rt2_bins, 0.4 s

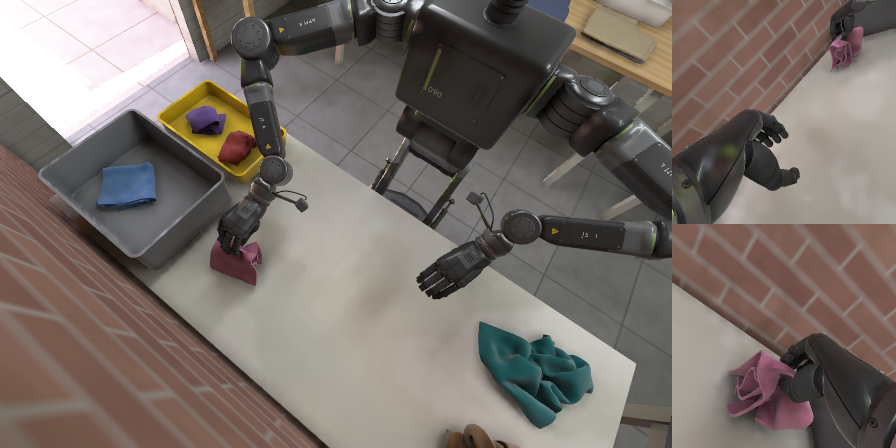R 599 -225 97, 44 0 -90, 90 1 44, 5, tips 9 42 122, 21 61 125, 3 63 126, -13 58 122, -27 57 109. L 377 202 153, 22 -10 -97, -90 37 -24, 49, tips 15 -15 124, 21 -79 125, 4 -80 126, -13 -79 121, -27 -82 109. Base. Camera 719 106 892, -38 -20 -90, -60 80 7

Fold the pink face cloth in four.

0 106 127 120 129 117 128 255 128 128 128 128 128 128 128 128 128 128 128 128 128 128 128 128 128 128 128 128 128 123 128 128 128 128 128 128 128 128 128 128 128 128 128 128 128 128 128 128
